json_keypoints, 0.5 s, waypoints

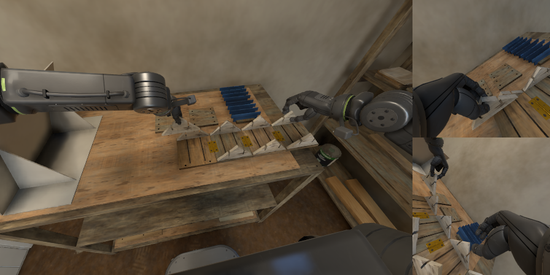R 437 -340 200, 38 17 -91, 82 38 42, 17, tips 13 25 104, 20 54 105, 6 54 105, -8 34 55, -18 33 50. L 514 1 168, 1 -18 -98, -100 0 -1, 7, tips 13 -30 104, 19 -49 105, 5 -48 105, -8 -34 48, -18 -33 44. Base. Head -11 50. Camera 128 -16 526, 63 -12 -77, -19 -98 0
{"right": {"points": [391.5, -361.2, 308.9, 421.7, -347.4, 192.1, 452.1, -333.2, 207.5], "thumb": [12.9, 24.5, 104.3], "index": [19.6, 54.1, 104.8], "middle": [5.5, 53.9, 104.9], "ring": [-7.9, 33.7, 55.0], "little": [-17.5, 32.5, 49.8]}, "left": {"points": [513.3, 22.4, 286.5, 501.1, 1.1, 168.3, 527.6, 1.1, 168.5], "thumb": [12.6, -29.5, 104.1], "index": [19.4, -48.9, 105.3], "middle": [4.9, -48.5, 105.0], "ring": [-7.8, -34.1, 48.3], "little": [-17.6, -33.5, 43.9]}, "base": [0.0, 0.0, 0.000], "head": [-0.192, 0.872]}

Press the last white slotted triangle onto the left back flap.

{"right": {"points": [391.3, -361.3, 308.9, 421.5, -347.5, 192.2, 451.8, -333.4, 207.5], "thumb": [13.0, 24.2, 104.3], "index": [19.6, 54.2, 104.7], "middle": [5.5, 53.4, 104.9], "ring": [-8.0, 33.8, 55.1], "little": [-17.3, 32.5, 49.8]}, "left": {"points": [426.8, -18.6, 257.4, 417.0, -39.9, 139.3, 437.0, -39.9, 139.3], "thumb": [13.7, -41.8, 99.9], "index": [18.9, -43.1, 103.3], "middle": [4.6, -43.5, 103.0], "ring": [-8.3, -34.7, 47.7], "little": [-17.6, -34.5, 42.9]}, "base": [-0.1, -0.2, 0.000]}
